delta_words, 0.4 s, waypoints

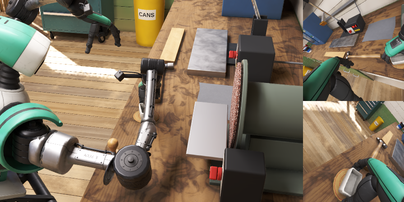R -15 718 1140, 5 99 -10, -15 11 98, 83, tips 15 -3 124, 24 95 126, 6 95 126, -10 40 66, -22 39 60. L -166 531 1254, 0 100 0, -82 0 -57, 96, tips 15 12 123, 23 -106 124, 6 -106 125, -10 -40 70, -22 -39 63. Camera 747, 0 51 86, 100 -1 0

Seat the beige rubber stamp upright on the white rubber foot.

R up 12t500500500i500500500m500500500r500500500l500500500 L right 0t500500500i500500500m500500500r500500497l501500496
